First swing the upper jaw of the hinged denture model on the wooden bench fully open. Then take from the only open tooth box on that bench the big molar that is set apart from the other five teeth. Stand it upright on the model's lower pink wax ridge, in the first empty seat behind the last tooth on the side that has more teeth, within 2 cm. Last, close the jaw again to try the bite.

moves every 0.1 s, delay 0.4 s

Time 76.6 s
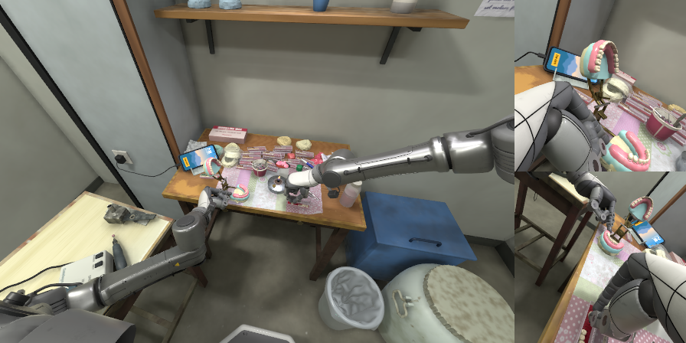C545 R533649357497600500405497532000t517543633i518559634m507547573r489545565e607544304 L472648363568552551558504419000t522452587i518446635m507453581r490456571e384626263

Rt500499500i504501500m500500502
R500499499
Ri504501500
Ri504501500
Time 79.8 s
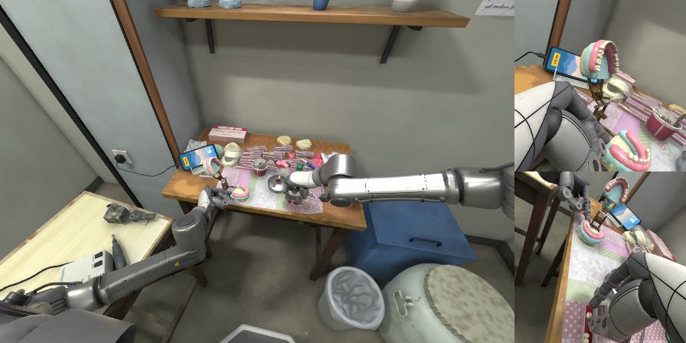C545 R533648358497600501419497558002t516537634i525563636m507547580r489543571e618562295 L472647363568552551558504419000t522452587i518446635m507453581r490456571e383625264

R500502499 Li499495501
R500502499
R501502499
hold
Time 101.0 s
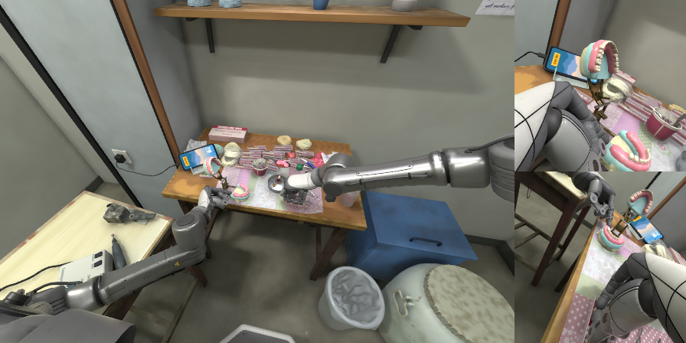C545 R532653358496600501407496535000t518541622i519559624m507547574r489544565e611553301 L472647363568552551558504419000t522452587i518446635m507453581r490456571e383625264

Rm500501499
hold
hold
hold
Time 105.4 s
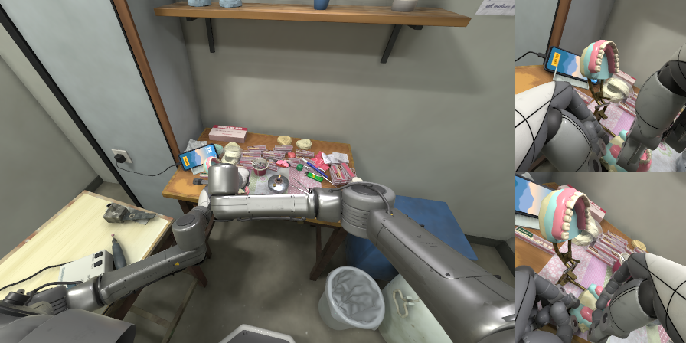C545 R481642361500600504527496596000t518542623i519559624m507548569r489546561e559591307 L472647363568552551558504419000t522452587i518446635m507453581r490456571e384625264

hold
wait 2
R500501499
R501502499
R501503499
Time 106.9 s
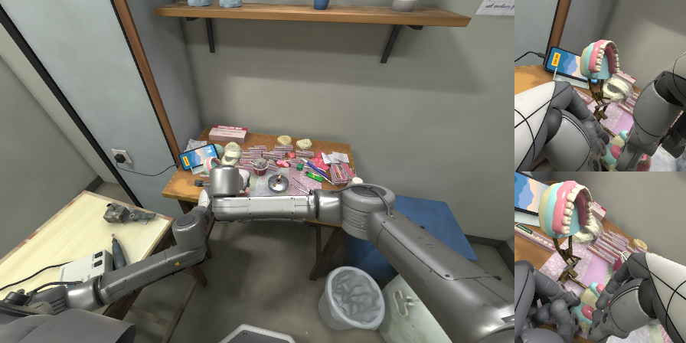C545 R482644362500600505527496596000t518542623i519559624m507548569r489546561e559592307 L472647363568552551558504419000t522452587i518446635m507453581r490456571e384625264

R501500499 Li498493501
R501500499
Ri501496498m500500501
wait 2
R501500499
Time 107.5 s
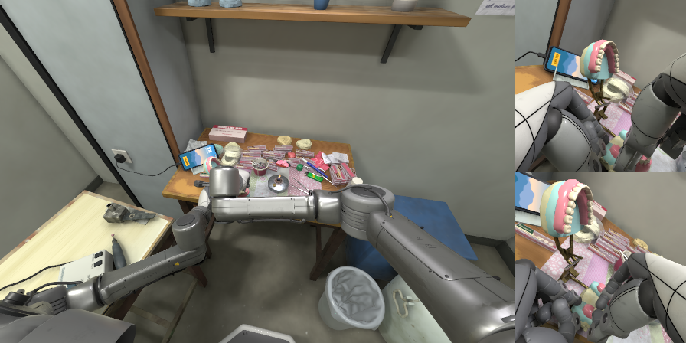C545 R481645362500600504527496596000t518542623i519559624m507548569r489546561e559592307 L472647363568552551558504419000t522452587i518446635m507453581r490456571e384625264

Li499494501
hold
hold
R501500500
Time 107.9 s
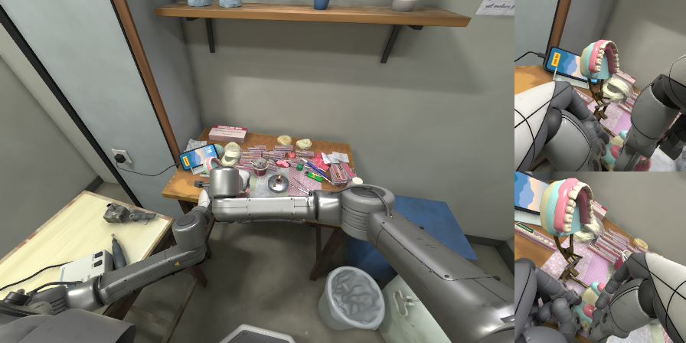C545 R481645362500600504527496596000t518542622i520560624m507548570r489546561e559593307 L472647363568552551558504419000t522452587i518446635m507453581r490456571e384625264

hold
hold
hold
Rt500503499i500498499
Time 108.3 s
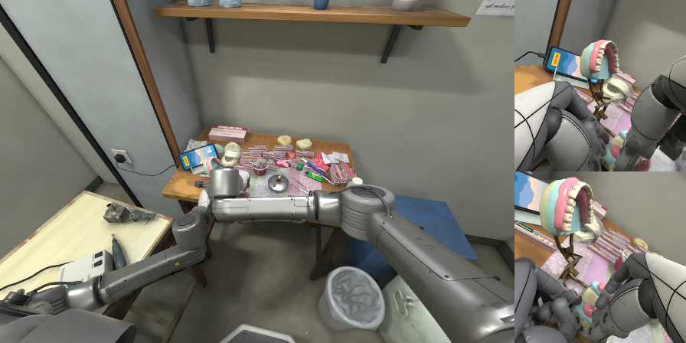C545 R481645362500600505527496596000t518542622i520560624m507548570r489546561e559593307 L472647363568552551558504419000t522452587i518446635m507453581r490456571e384625264

Rt500499500i500499500
Ri500501500
Rt500499500
Rt500499500i500502500
Rt500498500i500502500
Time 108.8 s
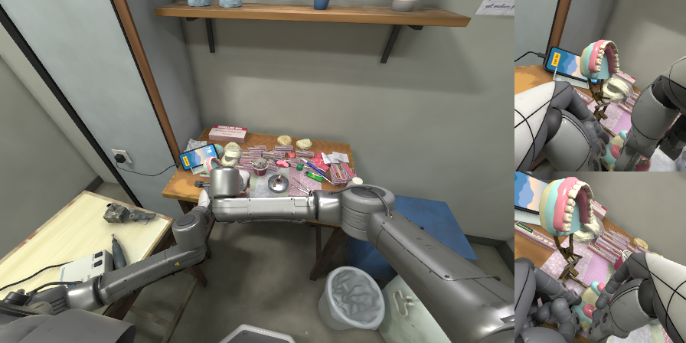C545 R481645362500600505527496596000t518542622i519560624m507548570r489546561e559593307 L472647363568552551558504419000t522452587i518446635m507453581r490456571e384625264

Rt499494500i499505500
Ri499505500m500499505r500499505
Rm500500506r500499506
Rt500499500m500500507r500499506
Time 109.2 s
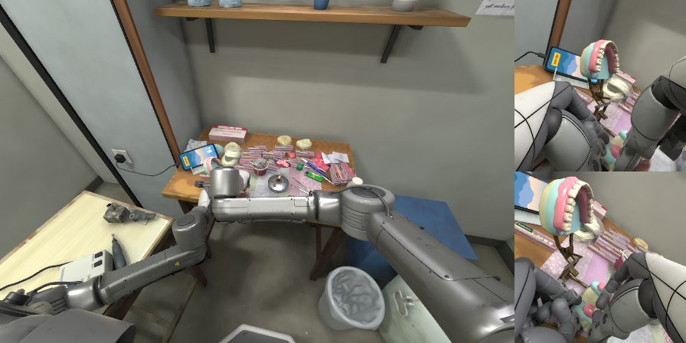C545 R482645362500600504527496596000t518540622i520561624m507548570r489546561e559593307 L472647363568552551558504419000t522452587i518446635m507453581r490456571e384625264

Rm500500505r500499505 Li499495501
Rm500500502r500499504
Rm499500502
hold
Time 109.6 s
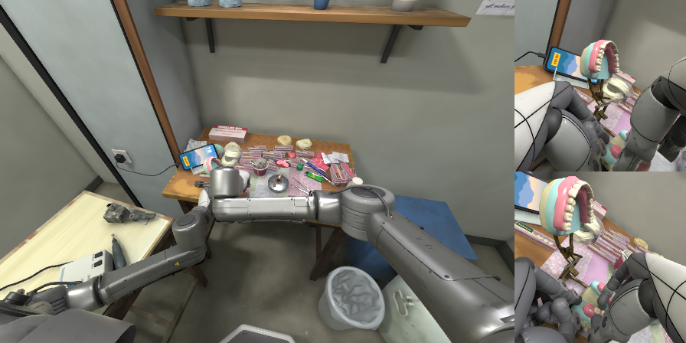C545 R482645362500600504527496596006t517535622i519566624m507548575r489545566e559593307 L472647363568552551558504419000t522452587i518446635m507453581r490456571e384625264

hold
R500497499t499497500i499503500m500500501
R501494499t499493500i499506500
R501491499t499490500i499509500e500494503 Li499494501
R501489500t498489500i498510500e500492504
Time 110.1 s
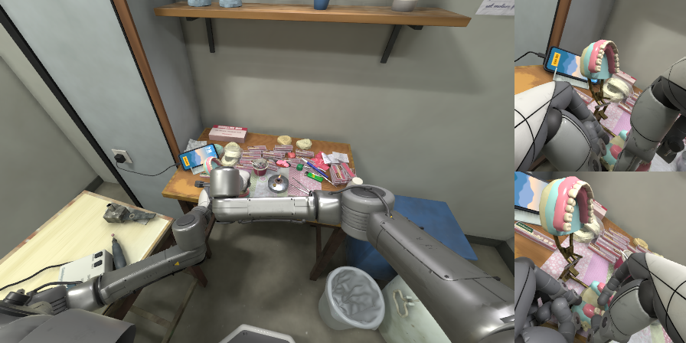C545 R481645362500600504527496596006t517535622i519567624m506547579r489543571e559593307 L472647363568552551558504419000t522452587i518446635m507453581r490456571e384625264

R500480500t498489501i498511501e499490505
R500470501500501501500t498489504i499511504e500487506
R499460502500503502500t498490506i500511507e500484507 L500498499
R498454504501504504500t497487509i501507508e498482508 L501496499
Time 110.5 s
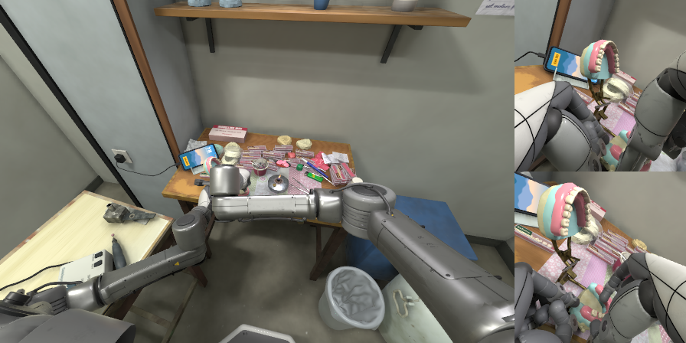C545 R482643362500600504527496596018t516527622i518575624m506547580r489543571e560592307 L472647363568552551558504419000t522452587i518446635m507453581r490456571e384625264

R494451507501506506500t497488507i500507506e496473511 L501494499
R488452511501507507500t498490504i500510504e492458515 L501493499500499500500i499497500
R478461517501507508500t499493501i500511502e481456514 L502494498500498500500i500501500
R469472522501507508500e470470507 L503495498500498500500i500502499
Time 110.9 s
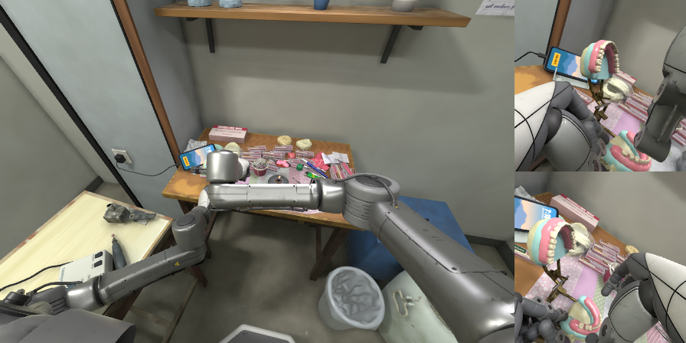C545 R481630363498600505530496595040t513513628i516590630m506547580r489543571e560587309 L472647363568552551558504419000t522452587i518446635m507453581r490456571e384625264

R467484523501506506500 L503497498501498500500
R470492520501505505500 L502499498i500501500
R477496516502503504500t500499500e473489499 Li500502500
R484497511502502503500e481485500 L501500498i500502500
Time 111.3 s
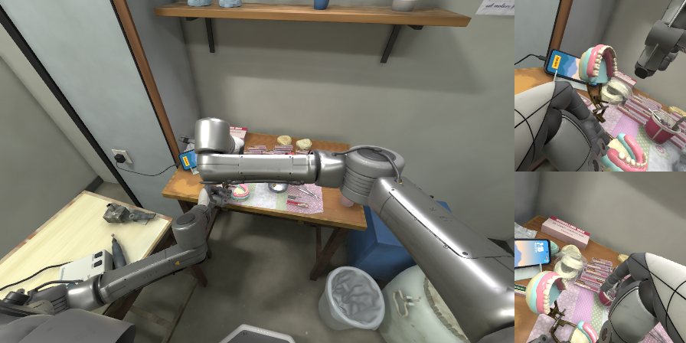C545 R474613369488599507539498592059t510500634i516603636m506547580r489543571e556572315 L473645363568552552559504420000t522452587i518447635m507453581r490456571e384625264

R492498506e490489500 Li500501500
Li500499500
hold
R501499499
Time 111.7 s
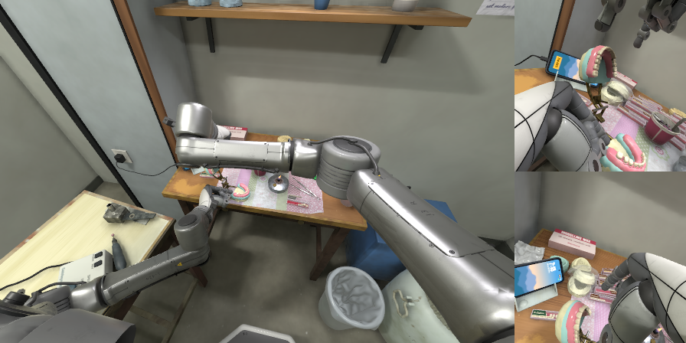C545 R462609378483598509545500589061t510499634i516604636m506547580r489543571e543566315 L473645362567551554561505421000t522452587i519449634m507453581r490456571e386626264

Li500498501
Rt500499500i501501500m500500504r500500501
Rt499497500i504504500m499501522r499498514
Rt499494500i506507500m499523545r498511542
Rt499493499i507507499m500557547r498542556
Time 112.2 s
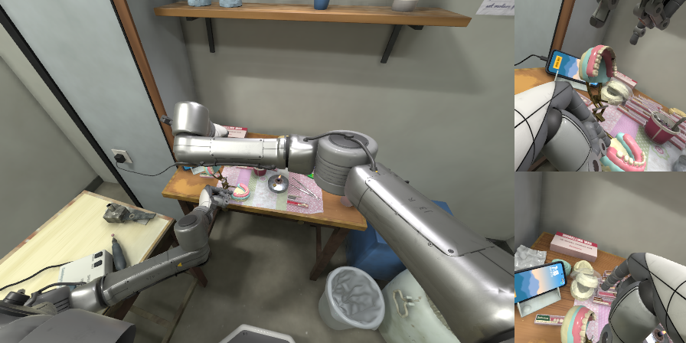C545 R460609379482598510546500589061t510498634i516604636m506547580r489543571e540563315 L473645362567551554560505420000t522453587i519451634m507453581r490456571e385626264

Rm501560528r499568541
Rr501549516
Rm501516500r502524500
Rm500505500r501511498
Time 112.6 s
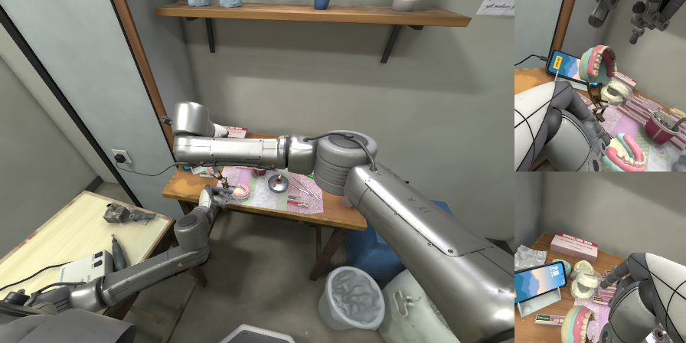C545 R460609379482598510545500589069t509494634i520609635m505551607r489542591e540563315 L473645362567551554560505420000t522453587i519449634m507453581r490456571e386626264

hold
R500500499t501505501i500495501m500498500r500498500 L501499500
R499506499t501509501i500492501m500494500r500491500e497496500 L502500500
R498513500t502511501i500490501m500491500r500489500e496493500 L502502501
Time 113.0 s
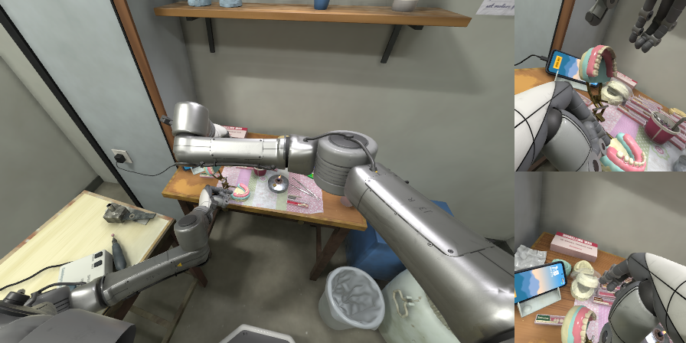C545 R460609379482598510545500589104t509490633i525612635m506611635r488605632e540563315 L473645362567551554560505420000t522453587i519449634m507453581r490456571e386626264

R498516501t501505500i500490500m500490500r500496500e495492500 L501503500
R497517501t501504500i500497500m500495500r500496500e494494499 L501503499
R497518501t501503500i500497500m500495500r500497500e492494499 L500503499
R497517500t500505500i500499500m500499500e491493499 L501503499
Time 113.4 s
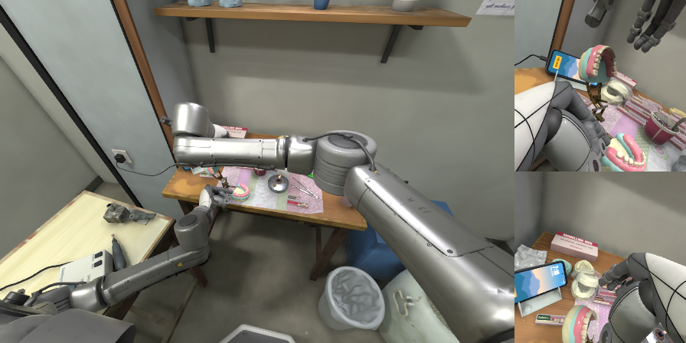C545 R460611379482598510546500589094t510497634i525605636m506608635r489604631e540562315 L474645363567551554560505420000t522453587i519449634m507453581r490456571e386627264

R498516501t500513500i500493500m500497500e492494498 L501504499i499499500
R498515501t500501500i500499500e491495498 L501506499
R499512500e493500498 L501507499
R499509500t499494500e494504498 L501509499
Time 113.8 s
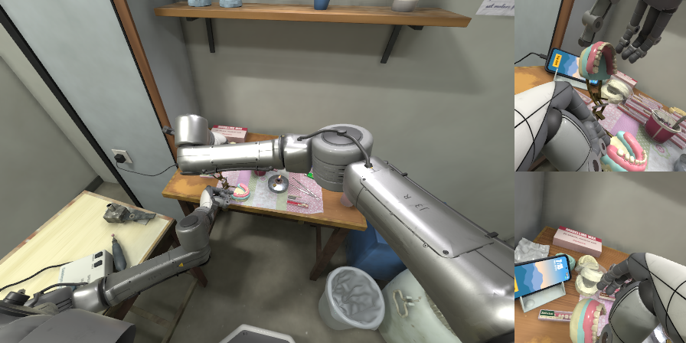C545 R458618380482598510545500589081t511502634i525599636m506600635r489599631e538560315 L474646363567551554560505420000t522453587i519449634m507453581r490456571e386627264

R500505500e498503498 L501511499
L501512498498500501500
L502512498
Li498496501
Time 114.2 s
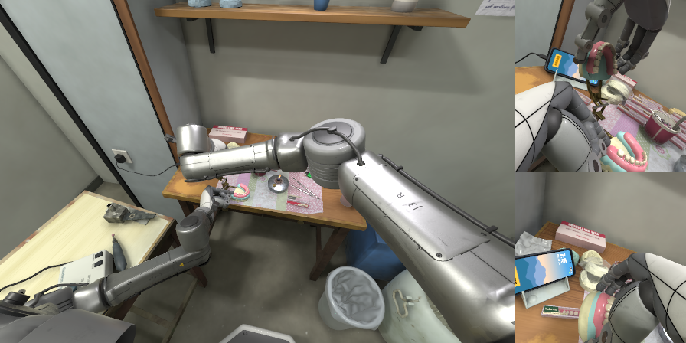C545 R457626381482598510545500589075t511506634i525597636m506598635r489599631e534559315 L474647364567550554560505421000t522453587i519451634m507453581r490456571e387627264

hold
Li498497501
Rt500501500m500498500r500498500
Rt501504500i500497500m500495500r500495500 L501514498i498495501
Rm500495500r500495500 L502515498i498494502
Rt501504500i500497500m500495500r500495500 Li498494502
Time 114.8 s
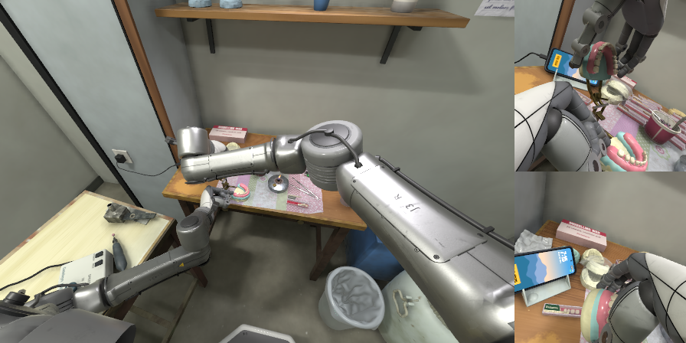C545 R457626381482598510546500589077t511504634i525597636m506598635r489599631e534559315 L474647364567550555561505421000t522453587i519451634m507453581r490456571e387628264

Rt501504500i500497500m501500500r500495500
Rt501504500i500497500m500501500r500495500 Li497494502
Rt500499500i500497500r500495500
Ri500496500r499500500 Li497493502
Rt500501500i500501500
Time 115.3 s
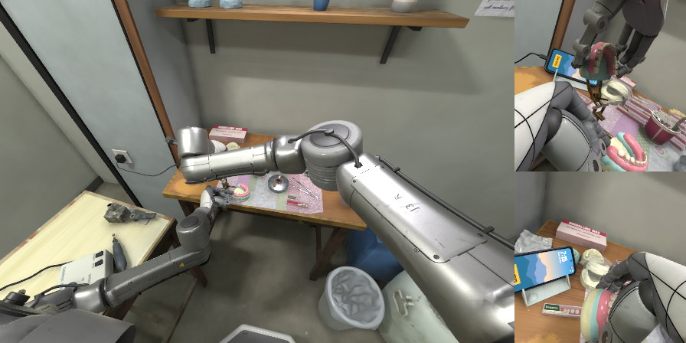C545 R457626381482598510546500589069t512508634i525594636m506593635r489592631e534559315 L474647364567550555560506421000t522453587i519450634m507453581r490456571e387628264

R500500500t500506500i500499500m500498500r500499500
R500500501t501511500i500496500m500497500
Rt500512499i500494499m500496499 Li497492502
Rt500511499r500498500
Rt500512499i499494500m500496500
Rt500512499r500498500
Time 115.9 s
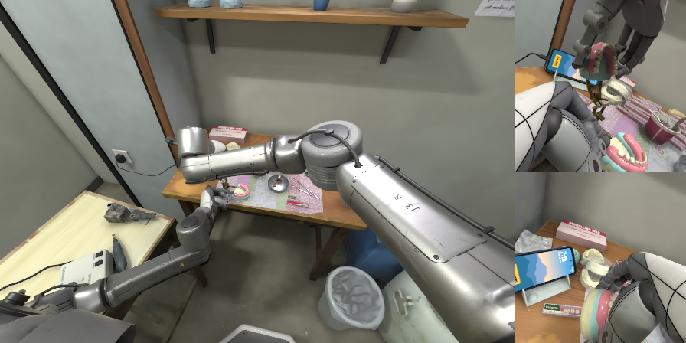C545 R457626381482598510545500589068t512509634i525592636m506594635r488590631e534559315 L474646364567550555560506421000t522453587i519450634m507453581r490456571e387628264

R502498500500500501500t500512499 Li497491502
R504497498501500502500t500512500e506493503
R507495497501500503500t500512499e513490504
R510494496501500503500t500512499
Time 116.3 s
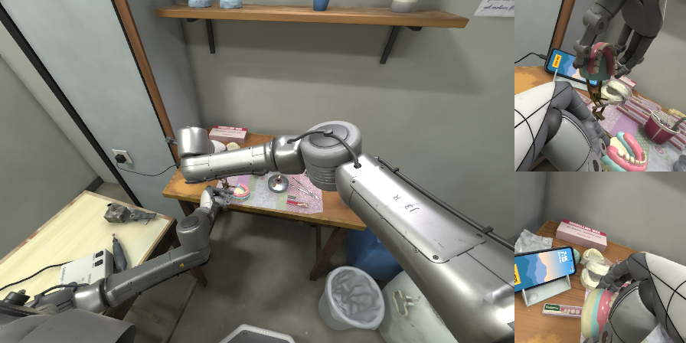C545 R457626382482598510546500589065t512511634i525590636m506593635r488590631e533559315 L474646364567550555560506421000t522453587i519450634m507453581r490456571e387628264

R513493494501500503500t500512499 Li496490503
R515494493501500504500t500512499 Li496489503
R515495493502500504500t500512499m500496499
R516497493502500504500t500512499
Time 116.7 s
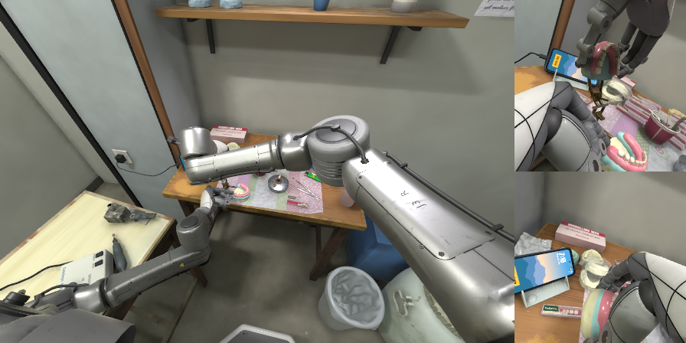C545 R459625381479597511545500589065t512511634i525590636m506593636r488590632e537557316 L474647364567550555560506420000t522453587i519450634m507453581r490456571e387628264

R516499493501500504500t500512499 Li496489502
R516501493501500504500t500512499r500498500e521500502
R514502494501500504500t500512499
R512503495501500503500t500512499 Li496488503
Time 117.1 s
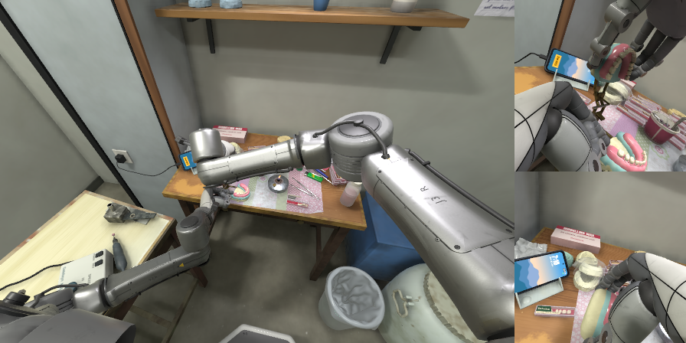C545 R464623378474595515546499589065t512511634i525591636m506593636r488589631e546556318 L474646364567550555560506420000t522453587i519449634m507453581r490456571e387628264

R510503496500500502500t500512499
R508503497500500502500t500512499
R505503498t499512499m500495499
Rt499512499 Li496489502
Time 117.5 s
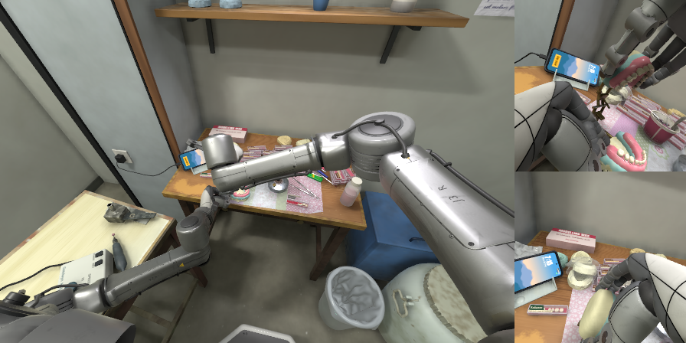C545 R470623375468593517546499589065t512511634i525591636m506593635r488588631e558557319 L474646364567550555560506420000t522453587i519449634m507453581r490456571e387628264

R501501500t499512499
Rt499512499
Rt499512500i500494500 Li496488503
Rt499512500 Li496487503
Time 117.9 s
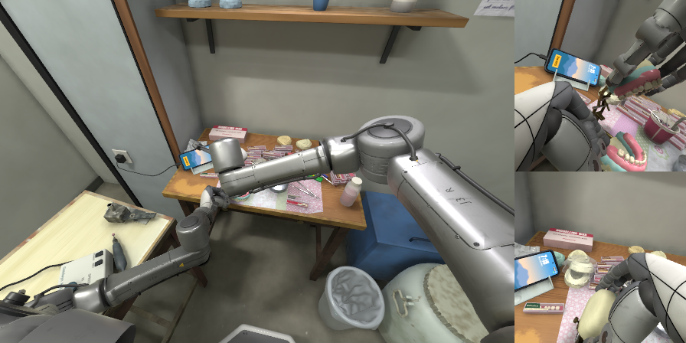C545 R472623374466592518546500589065t512511634i525591636m506593635r488588631e561558319 L474646364567550555560506420000t522452587i519449634m507453581r490456571e387628264

Rt499512499
R504502499501500501500t499512499
R507504497502500502500t499512499
R511507495502500503500t499512499
R512509495502500504500t499511499
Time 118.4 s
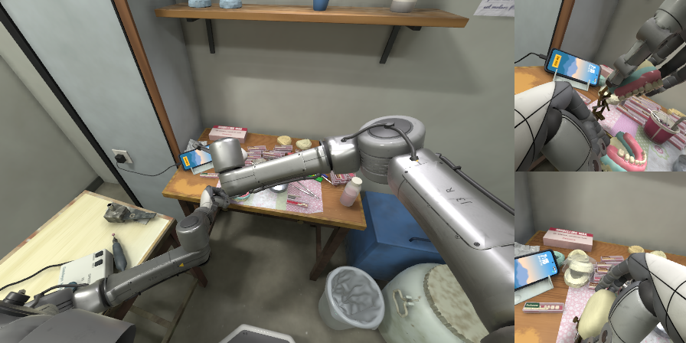C545 R472623374466592517546500589065t512511634i525591636m506593635r488588631e561558319 L474646364567550555560506420000t522452587i519449634m507453581r490456571e387628264

R512511495501499504500t499511499r500498500
R511511495501499504500t499511499e515509497
R510513496502500504500t499511499e514511496
R509513496502500504500t499511499e512512496 Li496487502
